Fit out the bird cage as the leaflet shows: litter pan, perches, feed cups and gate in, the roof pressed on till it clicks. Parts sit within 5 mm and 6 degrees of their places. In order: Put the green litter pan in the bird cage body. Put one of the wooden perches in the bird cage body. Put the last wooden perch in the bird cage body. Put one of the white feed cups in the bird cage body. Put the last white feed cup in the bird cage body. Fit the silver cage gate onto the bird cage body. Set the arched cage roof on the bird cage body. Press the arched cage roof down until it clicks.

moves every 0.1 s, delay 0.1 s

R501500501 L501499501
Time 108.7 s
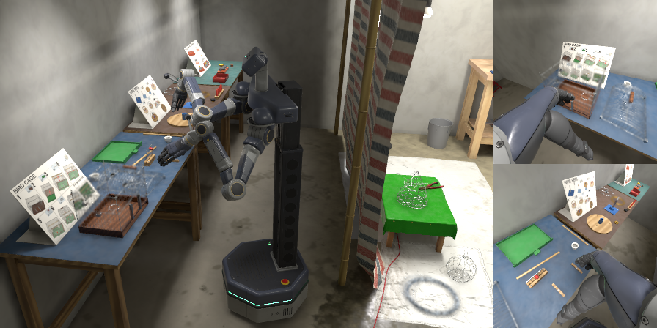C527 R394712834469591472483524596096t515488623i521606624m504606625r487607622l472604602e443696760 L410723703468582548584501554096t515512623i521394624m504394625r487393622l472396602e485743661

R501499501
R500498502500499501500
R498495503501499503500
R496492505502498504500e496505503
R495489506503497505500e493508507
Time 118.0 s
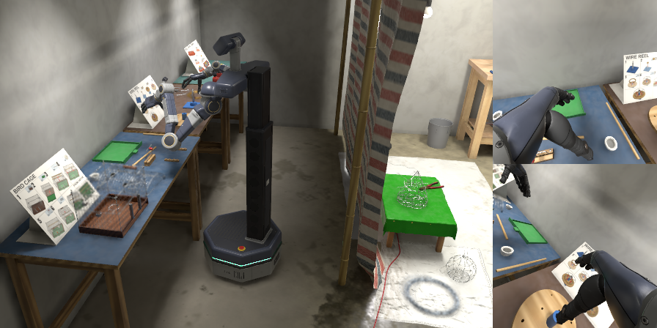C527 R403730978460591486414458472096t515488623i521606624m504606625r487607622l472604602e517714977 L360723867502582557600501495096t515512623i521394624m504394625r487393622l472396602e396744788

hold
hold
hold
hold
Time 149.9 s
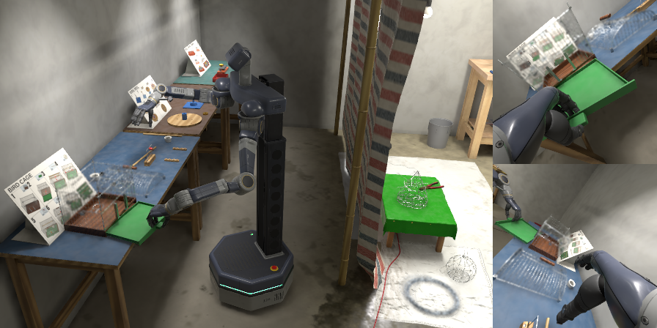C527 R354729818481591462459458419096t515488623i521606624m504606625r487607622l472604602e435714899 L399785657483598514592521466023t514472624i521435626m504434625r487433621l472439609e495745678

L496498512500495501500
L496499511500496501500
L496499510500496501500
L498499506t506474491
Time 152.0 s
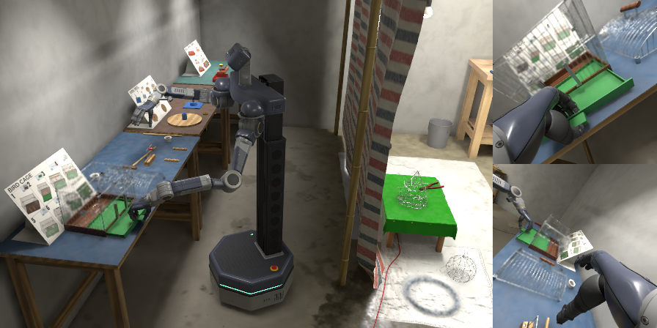C527 R354729818481591462459458419096t515488623i521606624m504606625r487607622l472604602e435714899 L373786672482598513595521476022t515472624i520435626m504434625r487434621l472439609e479744681

L493498502
L498498500
hold
hold
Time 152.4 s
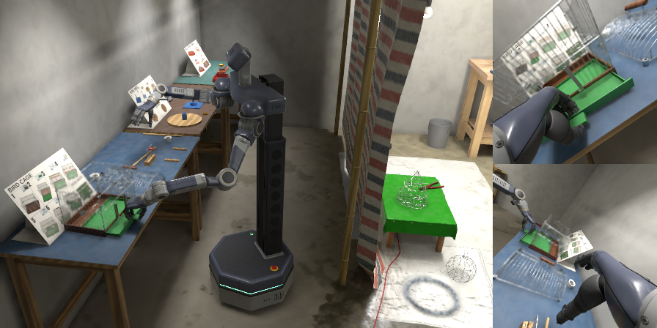C527 R354729818481591462459458419096t515488623i521606624m504606625r487607622l472604602e436714899 L369785673482598512595521476022t515472624i520435626m504434625r487434621l472439609e476742682

L501499500t503480494i500514495m500505498r500502499
Lt501493499i500505499m500502500r500501500
Lt500501500i500499500m500499500r500499500l500499500
Lt500502500i499498500m500498500r500498500l500497500
L502499500500500500500t500503500i500497500m500497500r500497500l500496500
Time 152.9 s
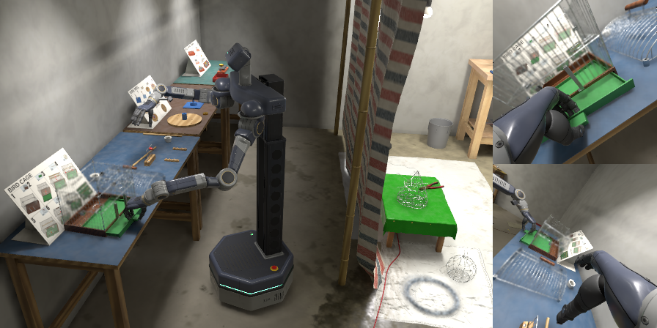C527 R354729818481591462459458419096t515488623i521606624m504606625r487607622l472604602e435714899 L368785673481597512595521476026t515474625i521434626m504433625r487433621l472438609e476742682

Lt500503500i500496500m500496500r500495500l500495500
Lt500508500i500491500m500492500r500492500l499486500
Lt500506500m500494500r500494500l500488500
Li500496499l501491500
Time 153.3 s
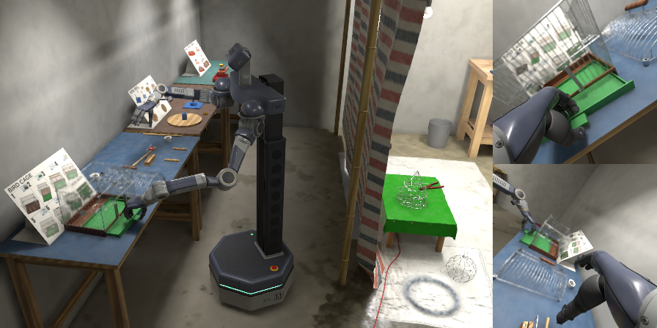C527 R354729818481591462459458419096t515488623i521606624m504606625r487607622l472604602e435714899 L369785673482598512595521476034t515478625i521429626m504429625r487428621l472431610e476742682

hold
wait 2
L501498500
L501491500
L502483500t500494500i500504500m500505500r500504500l500502500
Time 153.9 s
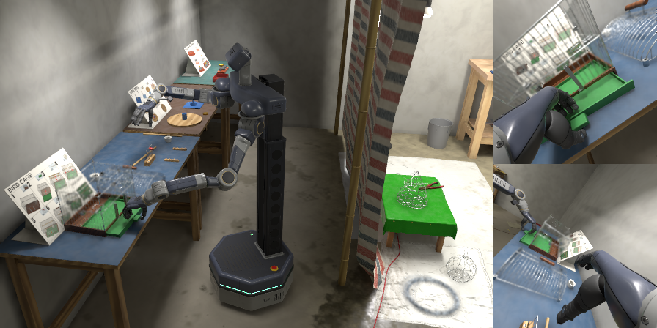C527 R354729818481591462459458419096t515488623i521606624m504606625r487607622l472604602e435714899 L369785673482598512595521476042t515482625i521425625m504425625r487424621l473422610e476742682

L504481500t500493500l500503500
L507483499i500504500m500505500r500504500
L510488497500500502500t500495500i500504500m500505500r500504500l500503500
L512494496500500505500t500495500i500504500m500505500r500504500l500504500
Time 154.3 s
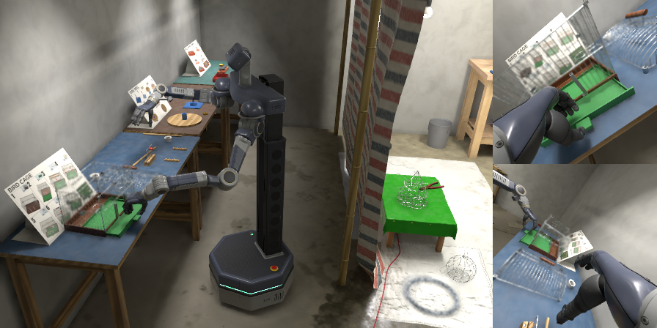C527 R354729818481591462459458419096t515488623i521606624m504606625r487607622l472604602e435714899 L370778673481598512595521476032t515476625i521429625m504430625r487428621l473425610e477741680

L513500496500500508500i500504500m500506500r500504500e519513502
L513504496500500510500t500495500i501504500m500506500r500504500l500504500e520516506
L513506496501500511500t500496500i501504500m500506500r500504500l500505500e519518510
L512506496501499511500t500496500i500504500m500506500r500504500l500505500
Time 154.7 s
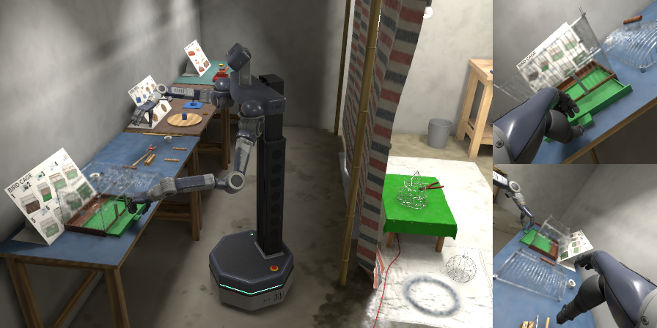C527 R354729818481591462459458419096t515488623i521606624m504606625r487607622l472604602e435714899 L375777671471595512592531476021t515471625i521434625m504437626r487433621l472429610e485746681

L511507497500499510500t500495500i500504500m500506500r500504500l500505500
L509508498500500510500t500495500i500504500m500506500r500504500l500506500
L507510498t500495500i500504500m500506500r500504500l500506500
L505512498500500502500t500495500i500505500m500505500r500504500l500506500
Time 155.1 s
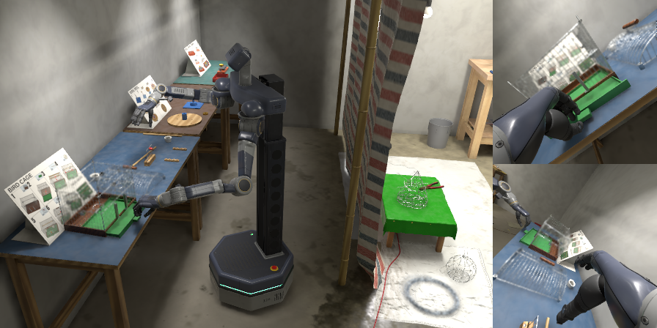C527 R354729818481591462459458419096t515488623i521606624m504606625r487607622l472604602e435714899 L379780670456589512586546477009t515465625i521439625m504444626r487438621l472436610e492754687

L502512499t500495500i500505500r500504500l500506500
L499512501t500495500i500505500r500504500l500506500
L494509503i500505500r500504500l500506499
L490507504i500505500r500504500
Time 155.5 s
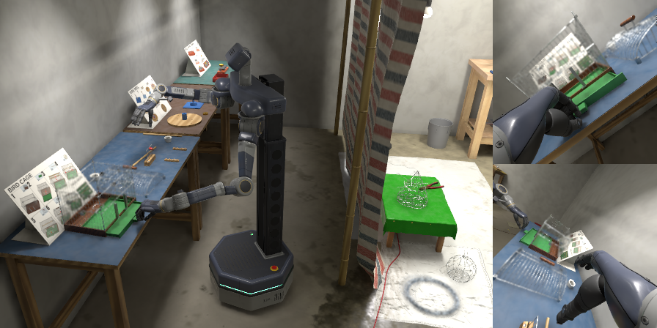C527 R354729818481591462459458419096t515488623i521606624m504606625r487607622l472604602e435714899 L379786670454588512585547477000t516459625i521444625m504449626r487443621l472443610e492756689

L485503504t500496498i500502499m500502499r500505500
L483500504t501487495i499506497m500504498
L482499505t501485494i499506497
L482499505t500494498i500503499m500501499
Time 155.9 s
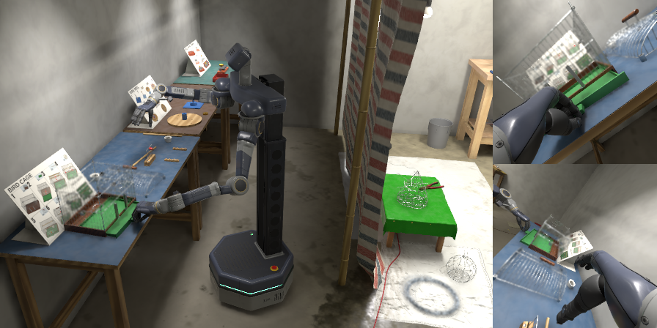C527 R354729818481591462459458419096t515488623i521606624m504606625r487607622l472604602e435714899 L373788671454588512585547477000t515457624i521447625m504450625r487449621l472447609e487754689

L483499505t500497500i500502500
L485499505t500497499i500502499
L488499504m500501500
L492499502
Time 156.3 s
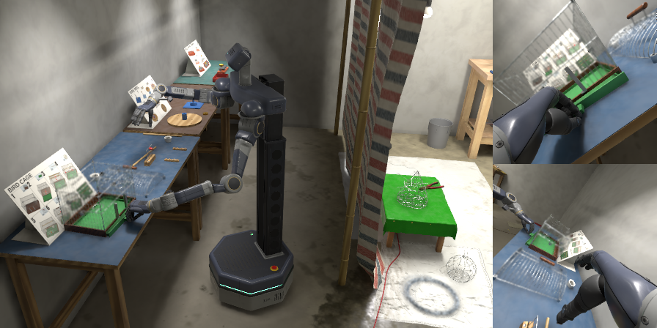C527 R354729818481591462459458419096t515488623i521606624m504606625r487607622l472604602e435714899 L365788673455588512585547477000t515456624i521446626m504450625r487449621l472447609e480752689

L494499502
L494499502
L494499502
L495499501
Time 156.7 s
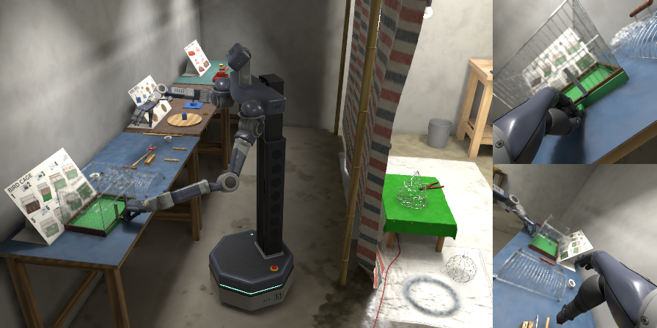C527 R354729818481591462459458419096t515488623i521606624m504606625r487607622l472604602e435714899 L361788674455588512585547477000t515456624i521446625m504450625r487449621l472447609e477750689

Lt500496499i500501500
L498500501
L499500501
hold
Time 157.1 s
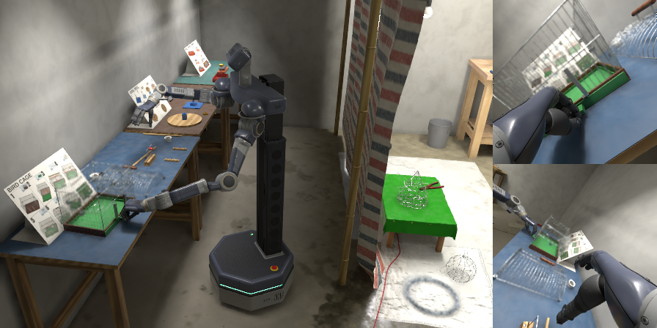C527 R354729818481591462459458419096t515488623i521606624m504606625r487607622l472604602e435714899 L360788675454588512585547477000t515457624i521448625m504452625r487449621l472447609e475749689

L500500501t500496498
hold
L501500501
L509498499e508501497
L517496497i500499500e516504495
L521489495i500501500
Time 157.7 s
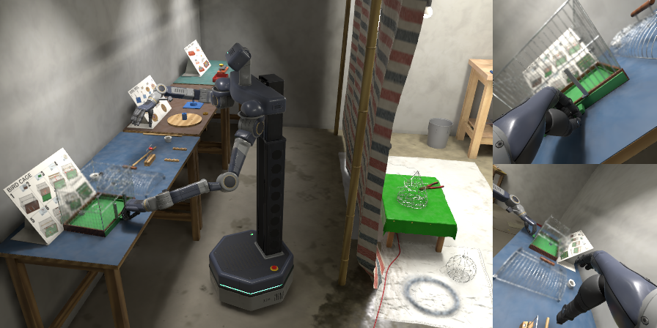C527 R354729818481591462459458419096t515488623i521606624m504606625r487607622l472604602e435714899 L361787674454588512585547477000t515457624i521447625m504451625r487449621l472447609e476750689

L522480494
L523471494t500497499
L522467495
L517474496t501496500i499502499
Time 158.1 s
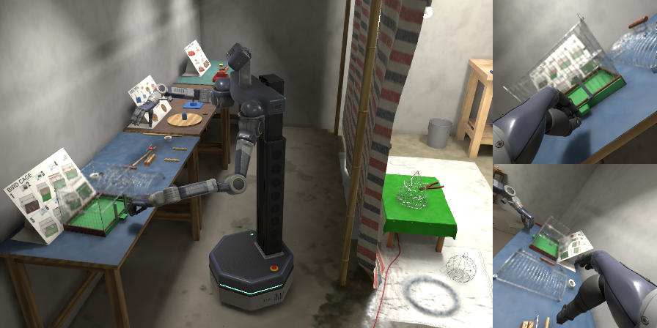C527 R354729818481591462459458419096t515488623i521606624m504606625r487607622l472604602e435714899 L371777672454588511585547477000t515457624i522446626m504451625r487449621l472447609e486752686

L511483497
L506490499t501496499
hold
hold
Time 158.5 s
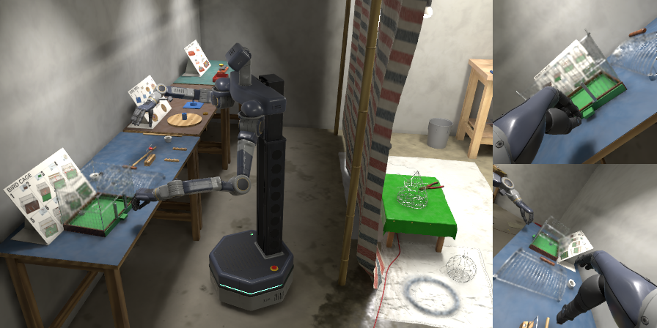C527 R354729818481591462459458419096t515488623i521606624m504606625r487607622l472604602e435714899 L375771671454588512585547477000t515456624i521446626m503450625r487449621l472447609e490751685

L501499499
hold
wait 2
Ri499500500m500493500r500499500
Ri497500500m500467494r500480501l501492504
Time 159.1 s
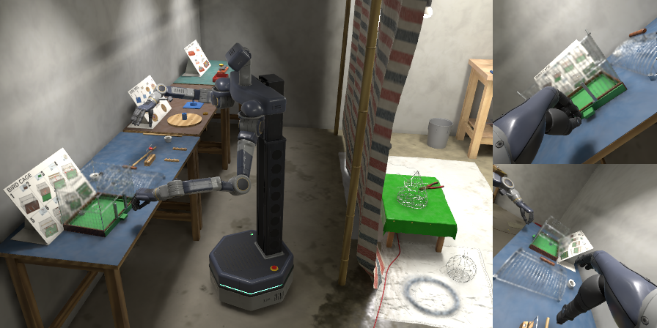C527 R354729818481591462459458419096t515488623i521606624m504606625r487607622l472604602e435714899 L375771671454588512585547477000t515456624i521446626m503450625r487449621l472447609e490751684

Ri495500500m501445473r501448487l503463506
Ri495500500m502449457r502438457l507439486
Rm502472461r502459447l506447460
Rr502486461l505474456
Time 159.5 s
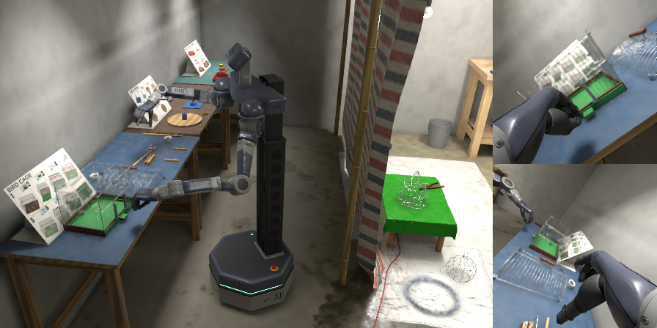C527 R354729818481591462459458419075t515488623i516605624m505552600r488554607l474565607e435714899 L375771671454588512585547477000t515456624i521446626m503450625r487449621l472447609e490751684

Rm500498492r501498488l501496474
Rm500500495r500500498l500500492
Rm500500496r500500498
R501500500t500504501i500491502r500501496l500500496 L502498500
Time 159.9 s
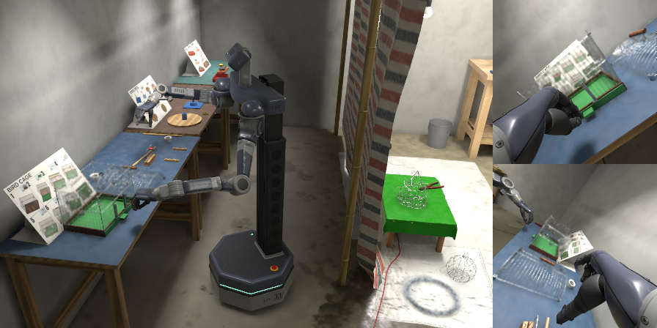C527 R354729818481591462459458419072t515488623i515605624m506543577r490539570l479539564e435714899 L375771671454588512585547477000t515456624i521446626m503450625r487449621l472447609e490751684

R501503503500503499500t500512501i500483499 L509490500500501500500
R500507506501507498500i500484497 L518481500e513497494
R499512509501510497500t500511499i500488490 L528471499500502499500
R498516512502513496500t500510494i501488484 L535464499500503498500
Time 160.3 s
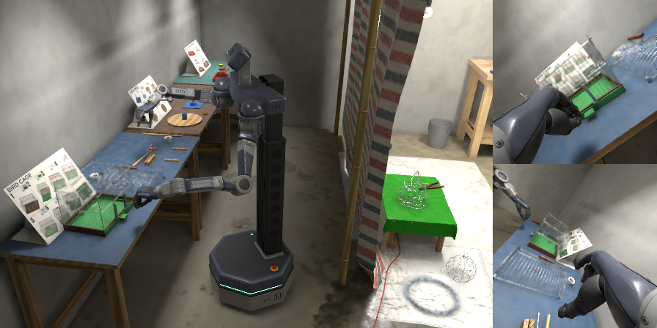C527 R353731820481591464454459421053t515498624i515589623m506543575r490540566l479539560e437714899 L378767671454588512585547477000t515456624i521446626m503450625r487449621l472447609e493751683

R497518514502515496500t500513486i501489487 L537461499500503498500
R496519515502516496500t500512484i501490493e509488506 L537460499500503498500
R496520515502517495500t501511488i501491498 L537460498500503498500
R496520515502517495500t501512495i501495500 L537460498500504499500e516487488
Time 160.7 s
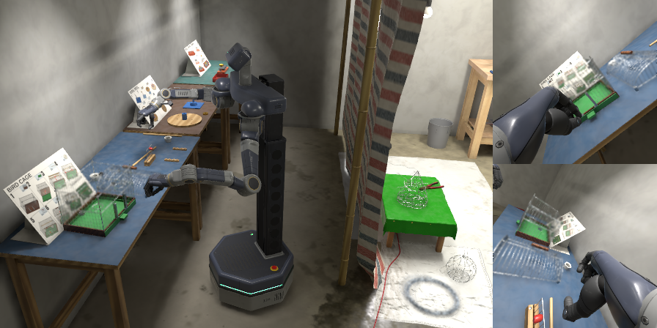C527 R352739826480593471436465432031t516513612i516575608m506543575r490540566l479539560e442711902 L394750670457589513585545473000t515456624i521446626m503450625r487449621l472447609e502749680

R497519514502516495500t501510498i500495500 L535462499500504499500e515485487
R497519514503516495500t500503499i500497500 L532465499500503498500e513485488
R496520514503516495500 L524474499
R496519514502516495500t500499500i500499500 L515483499500501499500
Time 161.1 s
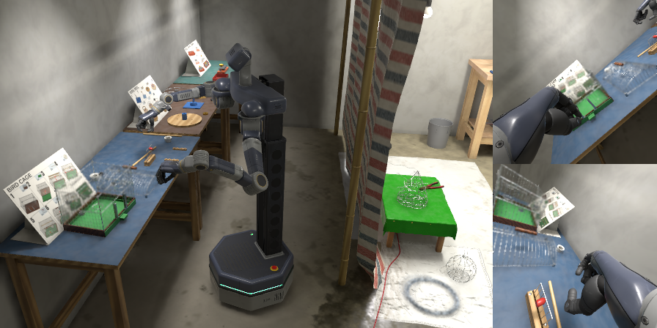C527 R349750833481596480416474452016t517524606i517567608m506543574r490540566l479539560e443702904 L410732670459590514585543468000t515456624i521446626m503450625r487449621l472447609e510742675

R496519514502517495500t501503500 L508491500
R496518513502517495500t501504500
R497516513502517495500t500502499i500496499m500500499l500500499e492502497
R497516512502517495500t500502500i500499500m500501500e489505495 L501499500
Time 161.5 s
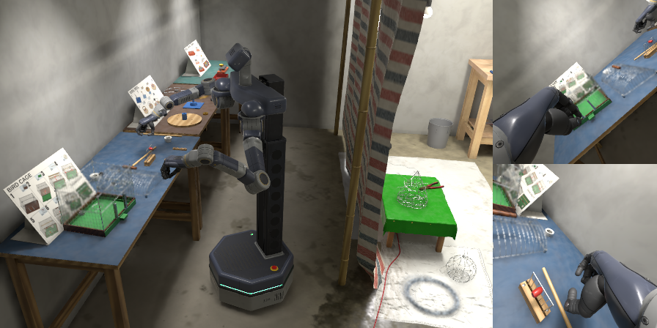C527 R347757839484598486406481471014t517526606i517567608m506543574r490540566l479539560e441701903 L413729670460591515585542468000t515456624i521446626m503450625r487449621l472447609e510741674

R497515510502516495500t500502500i500497499m500500499
R497515510503516495500t500501500i500502500m500500501
R497514510503517495500i500501500l500500501
R497515510502517495500t500499500
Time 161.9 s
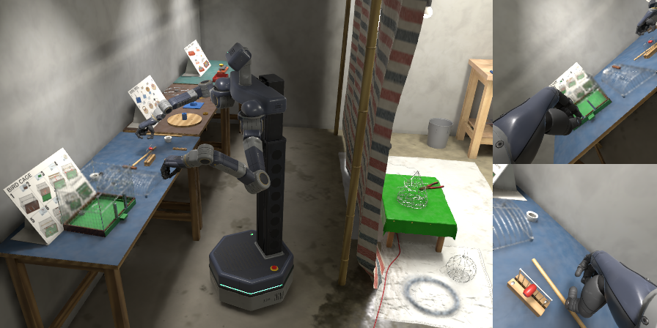C527 R346765844490599493401489495011t517528606i518565607m506543574r490540566l479539559e436704901 L413729670460591515585542468000t515456624i521446626m503450625r487449621l472447609e510741674

R497524513502515496500
R496532515502514496500e488516491
R497529510502513496500e486513490
R499521503502512497500e486510490
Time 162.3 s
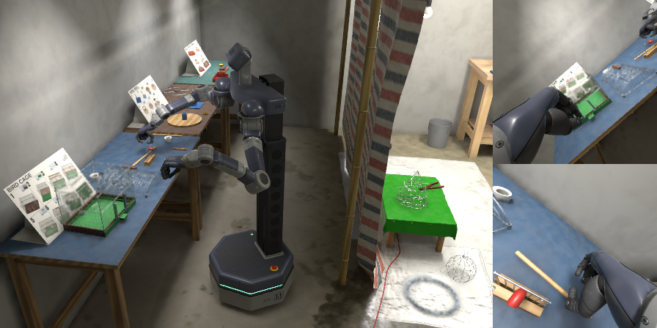C527 R344775850496600498402496519013t517527606i517566608m506543575r490540566l478539560e431710898 L413729670460591515585542468000t515456624i521446626m503450625r487449621l472447609e510741674

R501513500502508498500
R501507500501505498500
R501503500
R501501500500501500500
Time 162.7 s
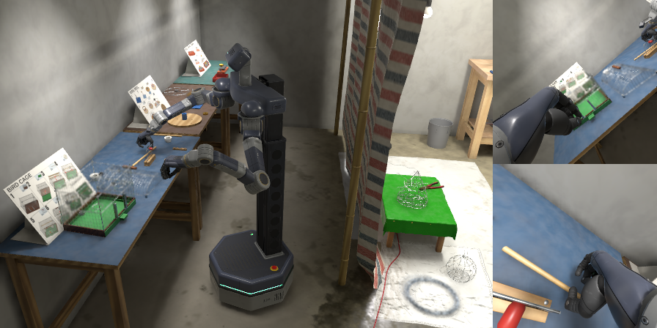C527 R344782851500600500405500532013t517527606i517566608m506543575r490540566l478539560e427714894 L413729670460591515585542468000t515456624i521446626m503450625r487449621l472447609e510741674

hold
hold
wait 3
R501499501
hold
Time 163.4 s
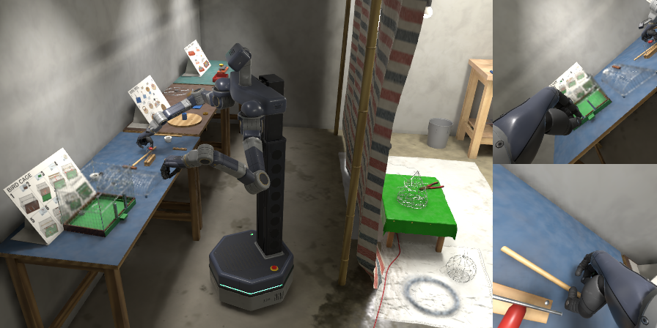C527 R344783850500600500405500533013t517527606i517566608m506543575r490540566l478539560e427714894 L413729670460591515585542468000t515456624i521446626m503450625r487449621l472447609e510741674

hold
hold
R501509500
R502519501500499500500
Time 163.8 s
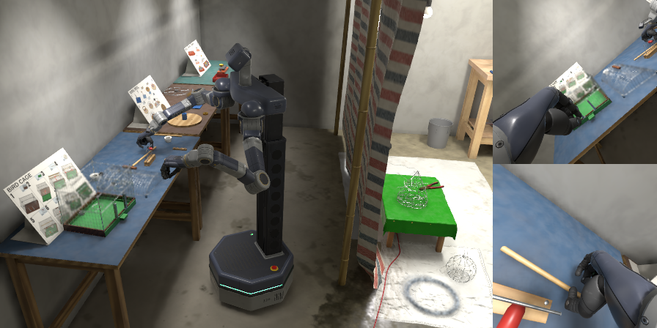C527 R344783851500600500405500532013t517527606i517566608m506543575r490540566l478539560e427714894 L413729670460591515585542468000t515456624i521446626m503450625r487449621l472447609e510741674

R502523501
R501520501
R501516500
R501511499e498504497
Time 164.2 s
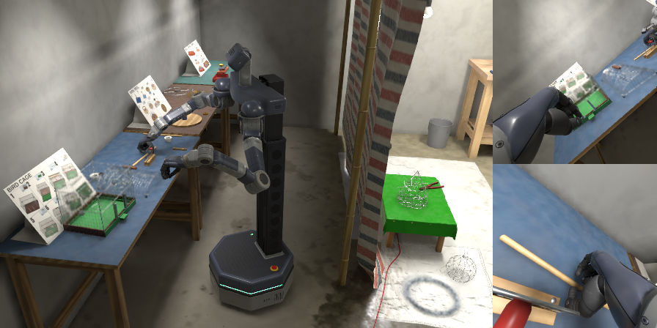C527 R344792851500600500405500532013t517527606i517566608m506543575r490540566l478539560e428719893 L413729670460591515585542468000t515456624i521446626m503450625r487449621l472447609e510741674

R501506500
hold
hold
Rt500504500i500496500
Ri500495500
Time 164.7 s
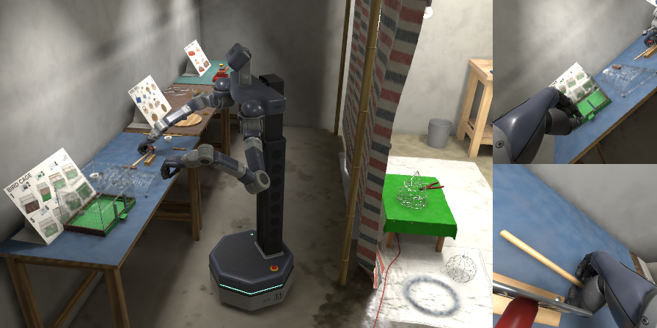C527 R344795851500600500405500532013t517527606i518566607m506543575r490540566l478539560e427721892 L413729670460591515585542468000t515456624i521446626m503450625r487449621l472447609e510741674

Rt500504500
Rt500503500i500495500
Ri500495500
Rt500502500i500495500
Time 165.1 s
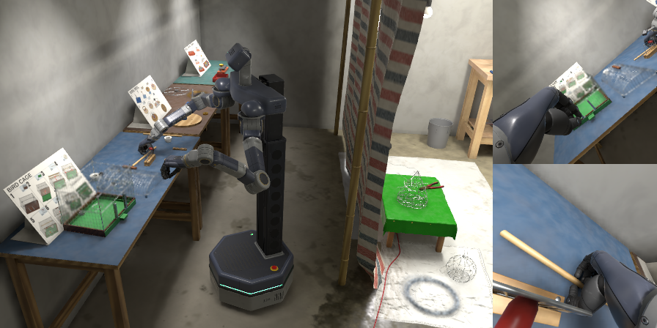C527 R344795851500600500405500532006t517532606i518561608m506543575r490540566l478539560e427721892 L413729670460591515585542468000t515456624i521446626m503450625r487449621l472447609e510741674

Rt500502500i500495500
Rt501503500i501495500
Rt500500499i500498499m500500499l501500499
Rt501502498i501497497m500500497r500500497l501500497
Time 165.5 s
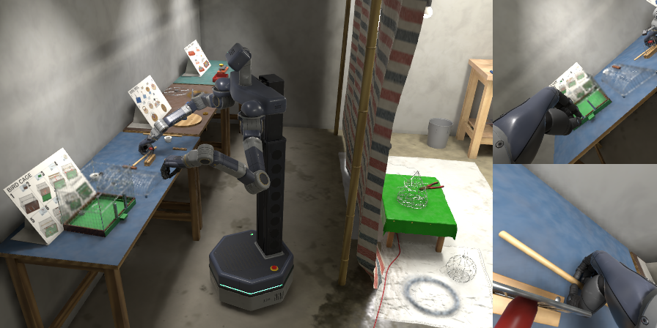C527 R344795851500600500405500532002t517533607i518557608m506543575r490540566l478539560e427721892 L413729670460591515585542468000t515456624i521446626m503450625r487449621l472447609e510741674

hold
R501496500t501505498i501496498m500500497r500500497l501500497
R501492500t500504499m500500497r500500497l501500497
R501489501t500503499m500500497
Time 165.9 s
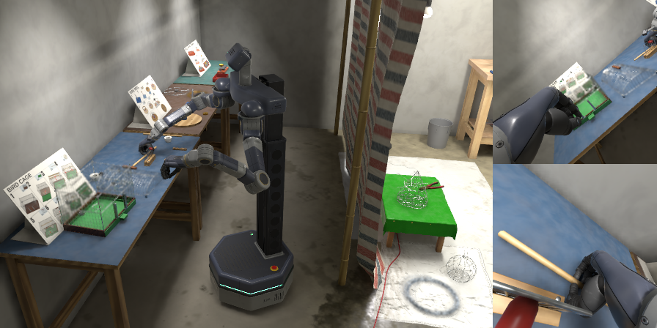C527 R344794851500600500405500532001t518534606i519557607m506543572r490540563l479539557e427720892 L413729670460591515585542468000t515456624i521446626m503450625r487449621l472447609e510741674

R501487501m500500497r500500497l500500498
R500483500
R500480500m500500497r500501498l500501499
R501481501e498489502
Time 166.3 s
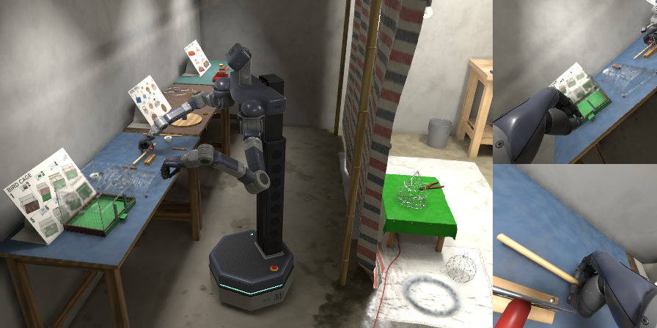C527 R344789851500600500405500532001t518534606i519556608m506543568r490540560l479539554e428718893 L413729670460591515585542468000t515456624i521446626m503450625r487449621l472447609e510741674

R502486500e498489502
R501491500m500501498r499501499l500501499
R501496500
hold
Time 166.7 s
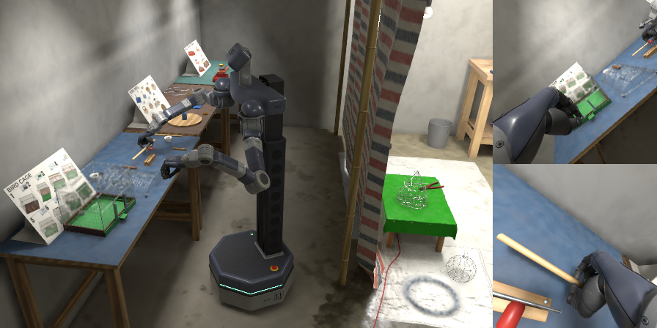C527 R344783851500600500405500532001t518534606i519556608m506544565r490541559l479540553e427714894 L413729670460591515585542468000t515456624i521446626m503450625r487449621l472447609e510741674

hold
R500488500
R500474500499500499500
R500463497499500498500e496479502
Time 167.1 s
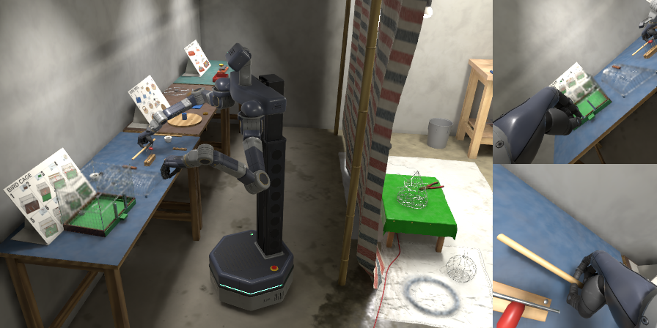C527 R344781851500600500405500532001t518534606i519556608m506544564r490542558l478541553e427713895 L413729670460591515585542468000t515456624i521446626m503450625r487449621l472447609e510741674

R499456492e492475499
R496457480500499498500e483475492
R493462469499499498500
R491467462499499498500
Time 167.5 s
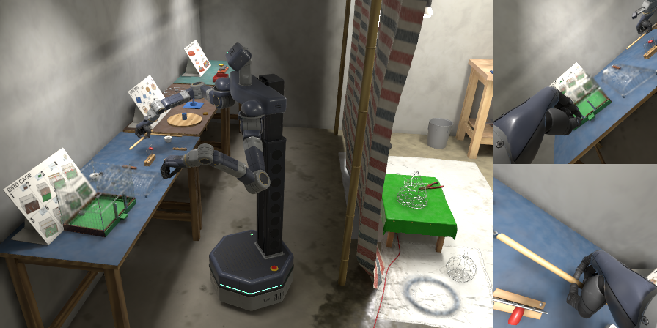C527 R343763846502600499405502531001t518534606i519556608m506544564r490542558l478541553e424703894 L413729670460591515585542468000t515456624i521446626m503450625r487449621l472447609e510741674

R490470459499499498500
R490473457499499497500e471485471
R491474457e471485468
R491476456499499498500e474487467
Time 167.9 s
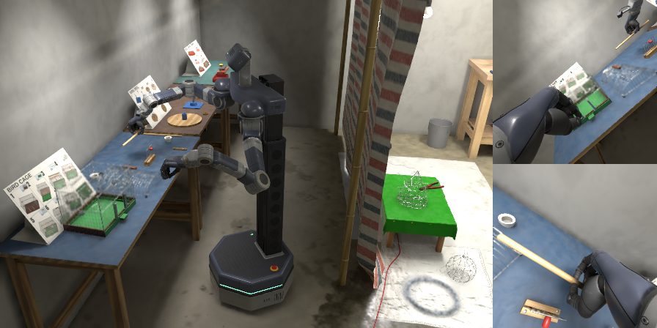C527 R339750828506600498405507530001t518534606i519556608m506544564r490542558l478541553e411696883 L413729670460591515585542468000t515456624i521446626m503450625r487449621l472447609e510741674

R490478456499499498500e474488462
R489477455499499499500e477489461
R489477455499499499500e479489458
R490478456499499498500e481489455
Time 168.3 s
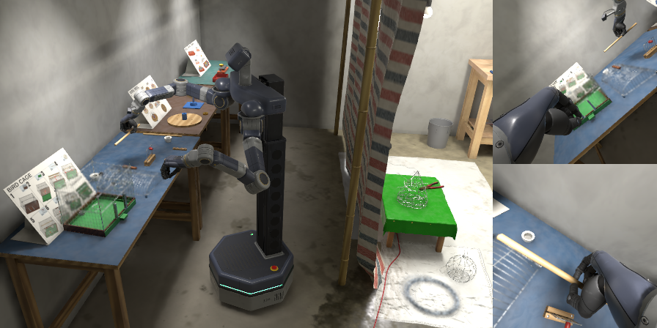C527 R334739808509600497405509528001t518534606i519556608m506544564r490542558l478541553e401691868 L413729670460591515585542468000t515456624i521446626m503450625r487449621l472447609e510741674

R490477456
R491479459499500499500
R492481463499500499500
R494486473
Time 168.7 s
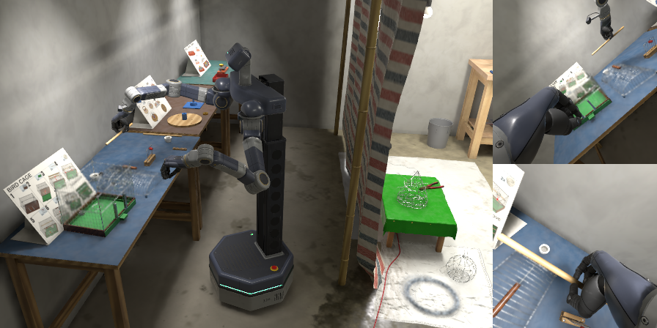C527 R329730789512599496405513528001t518534606i519556608m506544564r490542558l478541553e394686848 L413729669460591515585542468000t515456624i521446626m503450625r487449621l472447609e510741674

R497491483500499500500
R499495493
hold
hold
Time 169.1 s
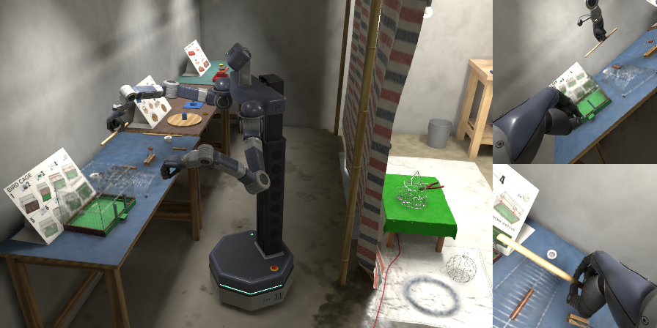C527 R328726779513599496405514527001t518534606i519556608m506544564r490542558l478541553e393684838 L413729669460591515585543468000t515456624i521446626m503450625r487449621l472447609e510741674

hold
hold
R501499501
R501499502
hold
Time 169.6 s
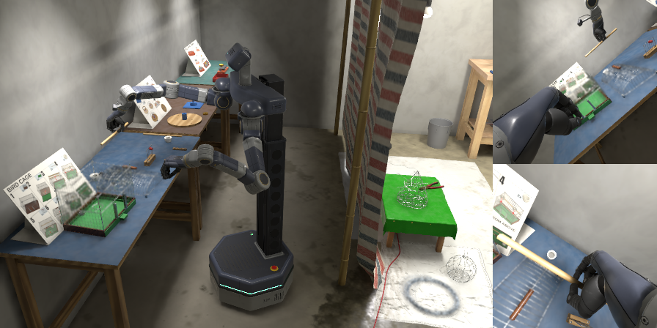C527 R327726780513599496405513527001t518534606i519556608m506544564r490542558l478541553e393685838 L413729669460591515585543468000t515456624i521446626m503450625r487449621l472447609e510741674

hold
hold
B501502500
B504509500
